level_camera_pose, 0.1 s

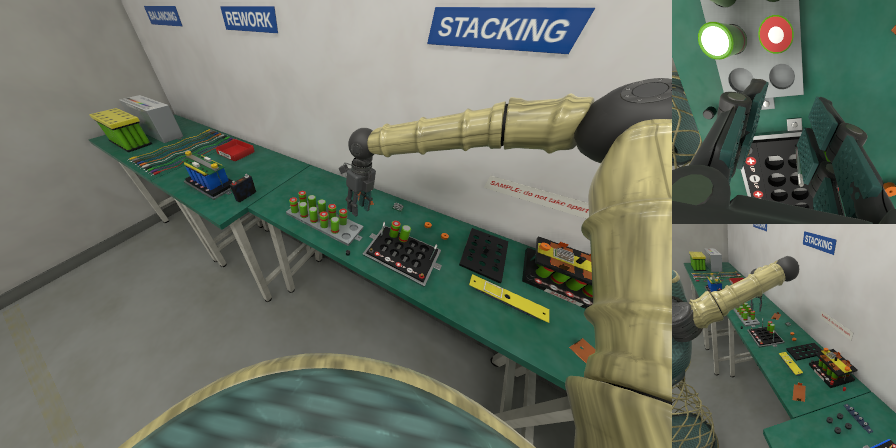R 81 516 618, 1 100 0, 84 -1 55, 39. Camera 645, 0 70 71, 100 0 0
R520629405501600500584499555039

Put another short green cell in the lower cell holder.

R512631408500600500577499563039
